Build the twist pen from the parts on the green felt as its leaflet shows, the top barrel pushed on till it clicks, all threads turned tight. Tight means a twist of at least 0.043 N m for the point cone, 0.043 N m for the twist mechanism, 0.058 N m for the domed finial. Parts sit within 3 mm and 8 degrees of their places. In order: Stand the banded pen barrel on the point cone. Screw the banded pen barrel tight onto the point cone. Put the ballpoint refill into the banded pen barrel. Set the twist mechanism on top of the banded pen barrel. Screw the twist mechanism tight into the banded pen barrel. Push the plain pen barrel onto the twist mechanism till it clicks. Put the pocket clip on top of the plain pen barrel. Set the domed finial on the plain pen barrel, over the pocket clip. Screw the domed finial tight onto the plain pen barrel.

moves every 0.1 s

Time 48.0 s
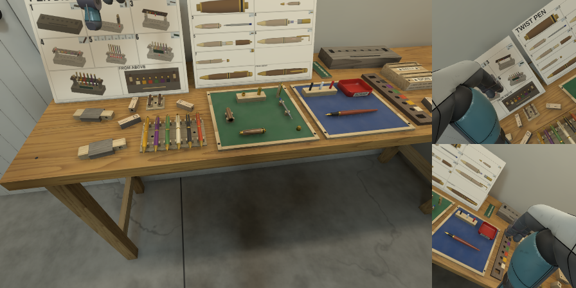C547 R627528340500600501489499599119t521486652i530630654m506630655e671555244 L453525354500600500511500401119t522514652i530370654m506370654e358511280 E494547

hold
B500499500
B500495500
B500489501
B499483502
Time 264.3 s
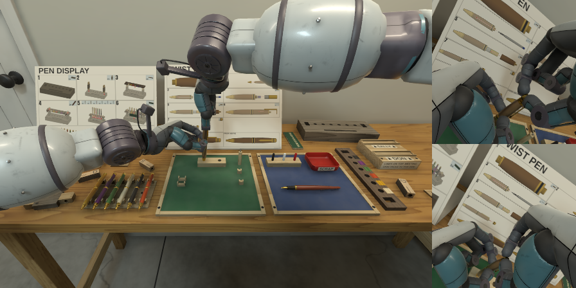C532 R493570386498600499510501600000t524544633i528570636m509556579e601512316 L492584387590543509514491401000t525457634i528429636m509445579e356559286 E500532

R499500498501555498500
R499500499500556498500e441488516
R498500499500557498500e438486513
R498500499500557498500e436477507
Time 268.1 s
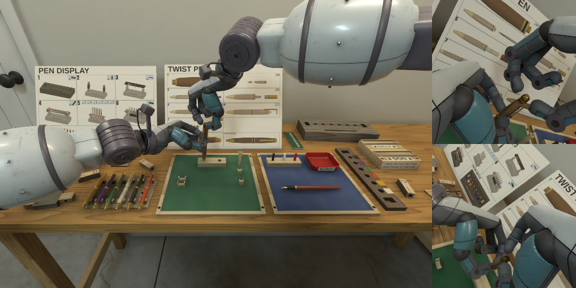C532 R493570387501600500437501578008t524538634i526579635m509554593e609509311 L492585387590543509514491401000t525457634i528429636m509445579e356559286 E500532

R499501501499462502500e502534508
R499500501499461501500
R499500501499460501500
R498499500499458501500e476531518
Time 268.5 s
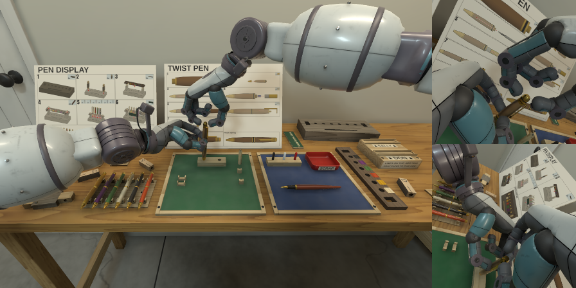C532 R493569387501600501406501535008t524538634i526579635m509554593e607522315 L492584387590543509514491401000t525457634i528429636m509445579e356559286 E500532

R498501500499455500500
R498500500499454500500e459518520
R498502499498458500500
R498499500498468500500
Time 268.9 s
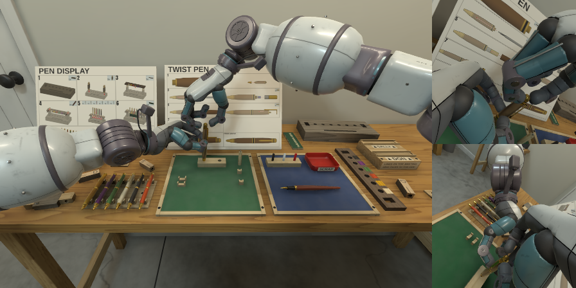C532 R493570387500600501405500469008t524538634i526579635m509554593e594531322 L492585387590542509514491401000t525457634i528429636m509445579e356559286 E500532

R498499499499482499500
hold
hold
Lt505481492
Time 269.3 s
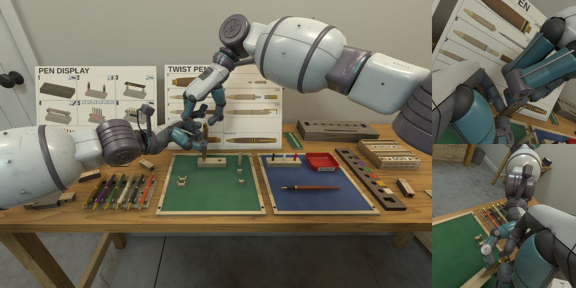C532 R492570387500600500411500454008t524538634i526579635m509554593e588532324 L492585387590542509514491401000t525457634i528429636m509445579e356559286 E500532

hold
Rt500501499
R501500500t500504499i500496500
R502500500t500505500
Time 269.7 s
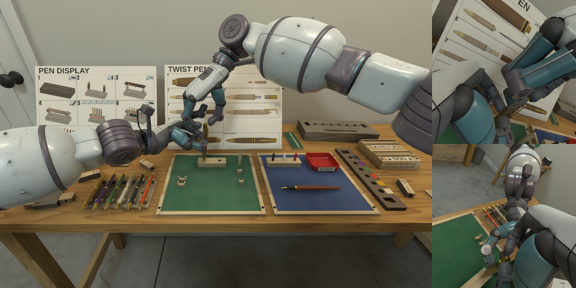C532 R492570387500600500411500455006t524539633i526578635m509554593e588532324 L492585387590542509514491401000t525457634i528429636m509445579e356559286 E500532

Ri500496500
Rt500503500i500496500
Rt500503500i500496501
Rt500503500i500495501
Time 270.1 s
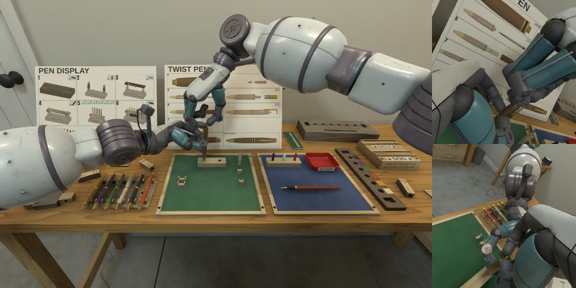C532 R493570387500600500411500455000t524544634i527572636m509554593e589532324 L492585387590542509514491401000t525457634i528429636m509445579e356559286 E500532

Rt500499500i500499500
R500500500500501500500t501502498i501497498m500500499
R500501500500511500500t501506496i501494496m500500496e512496496
R501501500500523500500t501510495i502491495
R502500500500536500500m500500496e537488485
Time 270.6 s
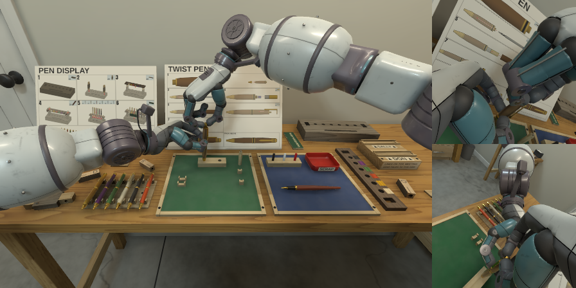C532 R492570387501600500407501463000t524545633i527571635m509554590e593531322 L492585387590542509514491401000t525457634i528429636m509445579e357559286 E500532

R503500500501544501500t501510496i502490495m500500496
R502500500501546501500m500500496e540478479
R502500499501544501500m500500496
R501500500501542501500e522466482
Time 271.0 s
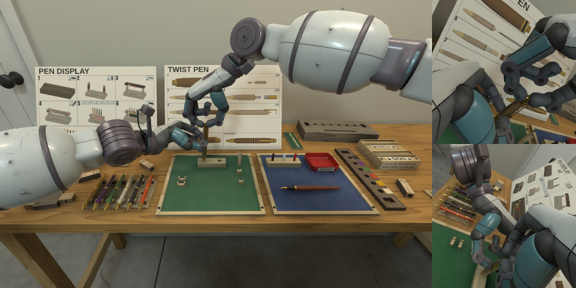C532 R493570387501600499404501527000t524545633i527571635m509554584e607523316 L492585388590542509514491401000t525457634i528429636m509445579e356559286 E500532

R501500500501540501500m500500496
R501500499501539500500
R501500499501538500500
R500500499501538500500m500501498e495479496
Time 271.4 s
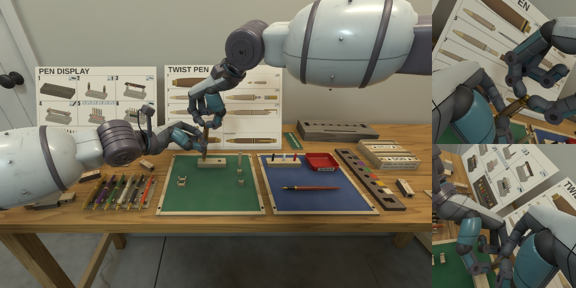C532 R493570387500600499427501568000t524545633i527571636m509554581e610509311 L492585388590542509514491401000t525457634i528429636m509445579e356559286 E500532

R500500499501539500500e493501504
R500500499501540499500e487510510
R500500500501544499500
R500500499500548499500
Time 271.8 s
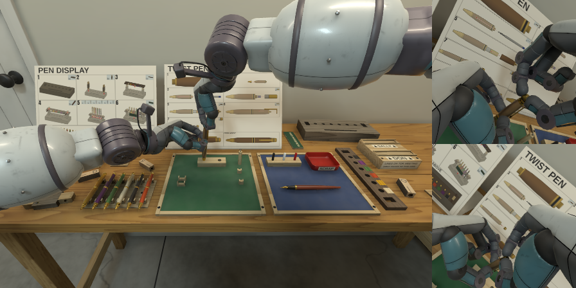C532 R494569386499600499480501598000t524545633i527572636m509555579e604509313 L492584387590543509514491401000t525457634i528429636m509445579e356559286 E500532

R498499498500552499500e454481514
R499500498500555498500
R499500498500556498500e441485515
R499500498500557498500
